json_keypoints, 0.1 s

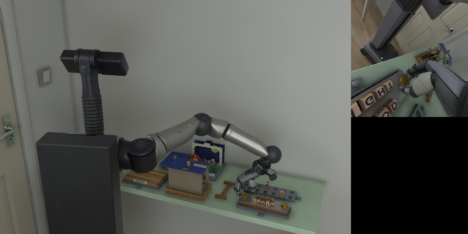R 234 -533 44, 0 -1 -100, -3 100 -1, 19, tips 12 23 104, 20 55 105, 5 55 106, -8 34 50. Base. Camera -1167 -472 917, 92 14 -36, 15 -99 -1
{"arm": {"points": [235.0, -532.2, 163.7, 235.1, -553.1, 43.9, 233.8, -513.8, 43.5], "thumb": [12.2, 23.4, 104.0], "index": [19.9, 55.2, 105.1], "middle": [4.7, 55.3, 105.7], "ring": [-8.2, 33.8, 50.2]}, "base": [0.0, 0.0, 0.000]}

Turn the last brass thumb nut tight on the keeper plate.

{"arm": {"points": [236.1, -531.9, 163.7, 229.2, -542.5, 43.8, 242.9, -522.3, 43.7], "thumb": [14.2, 31.3, 102.5], "index": [19.7, 51.9, 104.3], "middle": [5.1, 49.3, 103.3], "ring": [-8.2, 34.4, 48.3]}, "base": [0.0, 0.1, 0.000]}
